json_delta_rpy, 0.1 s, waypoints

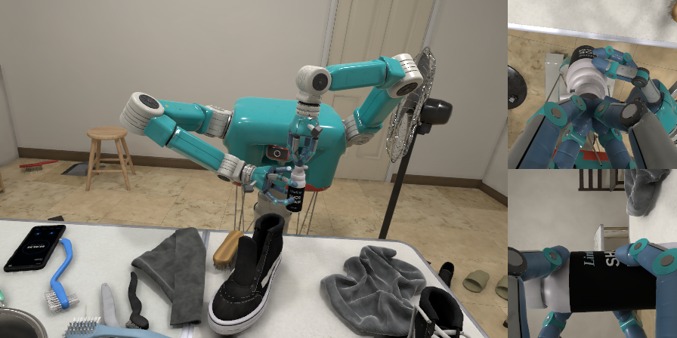R 421 -10 134, 43 90 -5, -65 27 -71, 49, tips 0 -32 122, 32 0 122, 0 30 122, -28 0 120. L 421 -11 219, 3 -3 -100, 78 -62 4, 0, tips 0 5 123, 5 0 122, 0 -5 122, -5 0 122. Camera 1200 -185 512, -92 6 -38, 3 100 9

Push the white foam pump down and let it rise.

{"right": {"position": {"x": 0.5, "y": 0.5, "z": 7.9}, "rotation": {"roll": 0.6, "pitch": -0.3, "yaw": -0.4}, "grip": 0.27, "thumb": {"thumb_x": 0.0, "thumb_y": 23.7, "thumb_z": -10.8}, "index": {"index_x": -36.2, "index_y": 0.0, "index_z": -19.0}, "middle": {"middle_x": 0.0, "middle_y": -33.3, "middle_z": -19.0}, "ring": {"ring_x": 31.1, "ring_y": 0.0, "ring_z": -17.0}}, "left": {"position": {"x": -0.2, "y": 1.6, "z": -13.9}, "rotation": {"roll": 0.6, "pitch": 0.5, "yaw": -0.4}, "thumb": {"thumb_x": 0.0, "thumb_y": -27.4, "thumb_z": -23.6}, "index": {"index_x": -37.3, "index_y": 0.0, "index_z": -38.4}, "middle": {"middle_x": 0.0, "middle_y": 37.2, "middle_z": -37.5}, "ring": {"ring_x": 37.3, "ring_y": 0.0, "ring_z": -38.4}}}
